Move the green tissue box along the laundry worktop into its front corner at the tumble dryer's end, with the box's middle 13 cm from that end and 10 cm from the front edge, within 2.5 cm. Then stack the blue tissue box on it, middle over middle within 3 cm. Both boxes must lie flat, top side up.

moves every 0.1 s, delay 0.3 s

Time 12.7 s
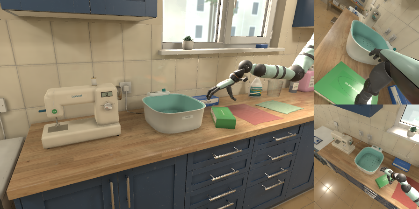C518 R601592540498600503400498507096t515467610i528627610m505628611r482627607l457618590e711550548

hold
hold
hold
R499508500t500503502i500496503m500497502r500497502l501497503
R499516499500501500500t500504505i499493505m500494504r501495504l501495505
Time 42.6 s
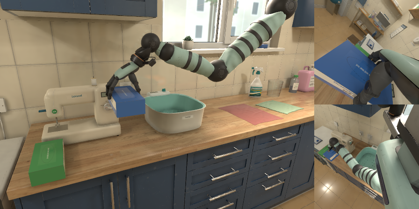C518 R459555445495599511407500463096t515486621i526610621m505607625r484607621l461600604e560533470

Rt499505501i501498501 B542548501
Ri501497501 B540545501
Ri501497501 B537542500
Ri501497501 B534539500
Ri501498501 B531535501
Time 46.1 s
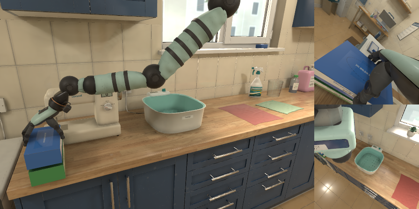C518 R391594423495600507409498458096t515486622i526610621m505607625r484607621l461600604e498535448

R500500500i502497501r500496501
Ri502497501m500493501r500496501
Ri502497501
Rt499503501i501498501m500495501r500497501l500499501
Rt500501500i500499500m500499500r500499500l500500501
R500499500499499500500t500500499i500501500m500501500r500501500
Rt500500499i500501499m500501499l500501499
R500497500500500500500t500499499i500501499m500501499r500501499l500500499
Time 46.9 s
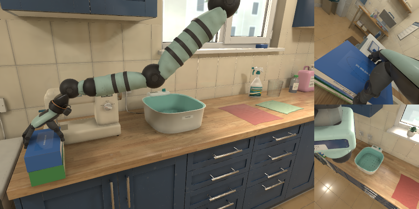C518 R391596423495600507409498458096t515486622i526610621m505607625r484607621l461601604e497535448

R500493500t500499500i500501499m500501499r500501499
R500488500501500499500t500497499i500504498m500503498r500503498l499506496
R499480500t500492497i501507495m500509494r499508495l497513492
R500472500500500499500t500489496i501510493m500510493r499507495l496517489
R504465502t500488492i501512491m500510492r499509493l496516487
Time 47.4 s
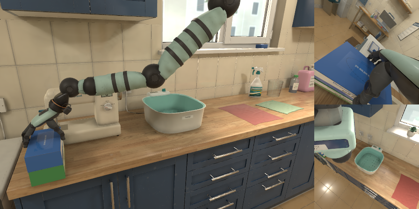C518 R391594423495600507409499458096t515484620i527612620m505609624r484609620l461597606e497535448

R509460503t500490493i501511492m500510492r499511492l498511490
R518462503i501506496m500508494
R525468504i500501499r499506496
R529477505t500497497i500498501
R526485506l499503497
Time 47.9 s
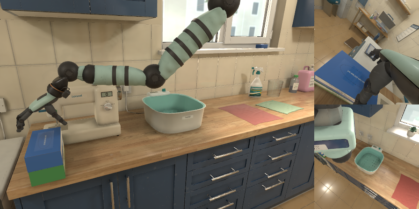C518 R394576424496600507409499458096t516470614i528628609m505625613r482624610l457615593e499537450

R516494503
Rl499504496
Rl499503497
R499500500
hold
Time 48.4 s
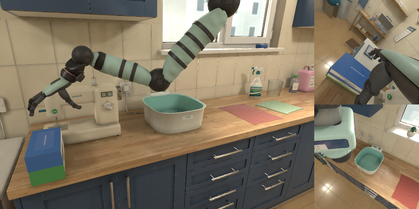C518 R406566426496600508409499458096t515466609i528627610m505627611r482627607l457618590e503540454

hold
hold
hold
hold
hold
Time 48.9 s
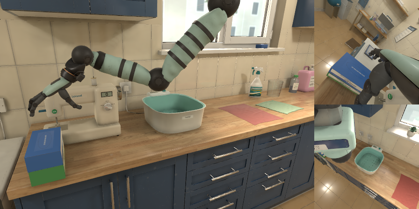C518 R405566426496600507409500458096t515466609i528627610m505627611r482627607l456620588e502540454

hold
hold
hold
hold
hold
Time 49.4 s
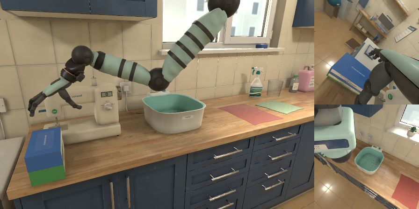C518 R405566426496600507409500458096t515466609i528627610m505627611r482627607l456620588e502539454

done
